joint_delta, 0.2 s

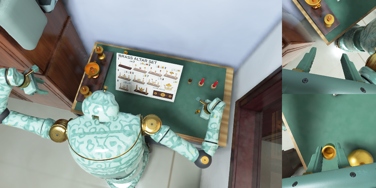R joints 116 133 -90 116 -115 118 -119, 227 -546 127, 13 27 -95, 90 -44 0, 28. L joints 143 73 -65 115 -112 157 -71, 341 311 410, 13 -29 -95, -92 -39 -1, 58. Torso joints 167. Base. Camera -115 -197 1444, 35 0 -94, -6 -100 -2

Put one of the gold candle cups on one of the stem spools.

R528443507549504512584473 L502500500499499502498500 B500500500
